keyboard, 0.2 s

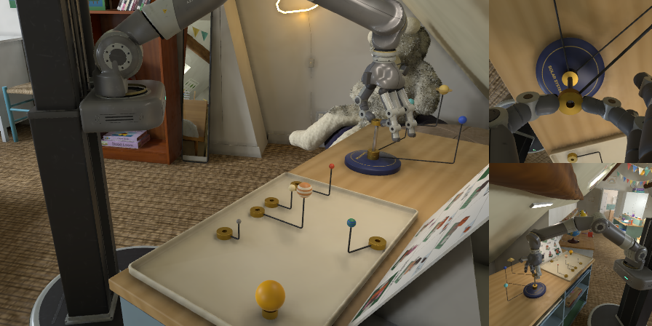R 377 358 1160, 3 100 2, 50 0 -86, 27, tips 0 -26 157, 30 94 176, 0 24 159, -30 95 176. Base. Camera 1207, 0 38 92, 100 0 0

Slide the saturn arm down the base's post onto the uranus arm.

> f17 x15
